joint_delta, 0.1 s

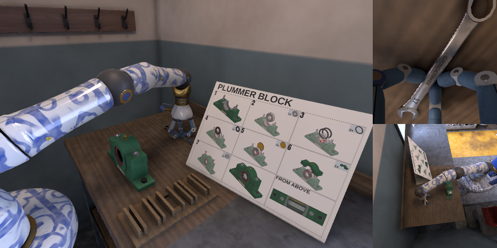R joints 7 70 20 35 -19 77 19, 709 -14 849, 0 0 -100, 97 -25 0, 15, tips 0 -23 132, 11 7 132, -10 6 132. Torso joints 496. Base. Camera 51 -475 1292, 75 50 -43, 56 -83 1

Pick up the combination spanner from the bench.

R500501500499500500500494t500500500i496497500m504497500 B500500500
